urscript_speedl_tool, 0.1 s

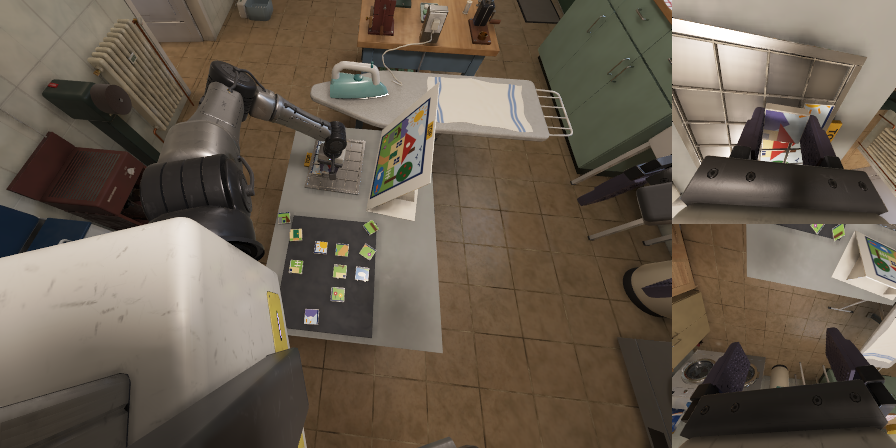R 317 225 73, 0 100 0, -26 0 97, 94. L -28 759 542, -15 99 1, -98 -15 16, 45. Base. Head 75 69. Camera 813, 0 93 36, 100 0 0

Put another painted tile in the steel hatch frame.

speedl(in_tool([0.000, 0.000, 0.000, 0.00, 0.00, 0.00]), a=5) # right
rq_move(0) # right
speedl(in_tool([-0.017, -0.003, 0.018, 0.03, 0.00, -0.06]), a=5) # left
rq_move(158) # left
set_base([0.000, 0.000, 0.00])
set_head([0.00, 0.00])
